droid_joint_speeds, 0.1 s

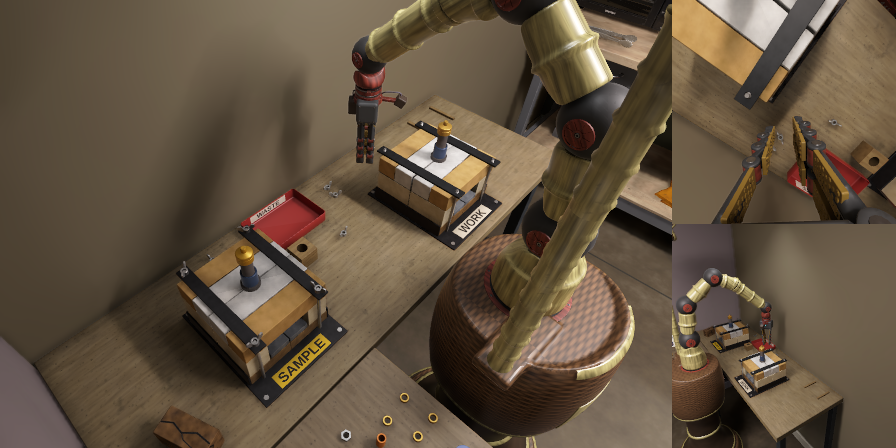R joints 3 6 34 92 0 48 -46, 565 -29 188, -1 0 -100, -68 73 0, 26. Torso joints 276. Base. Camera -110 685 981, 50 -45 -74, -67 -74 0

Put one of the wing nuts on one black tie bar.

[-0.19, 0.53, 0.04, -0.42, 0.03, -0.25, -0.75, 0.81, 0.000, 0.000, 0.000, 0.00]
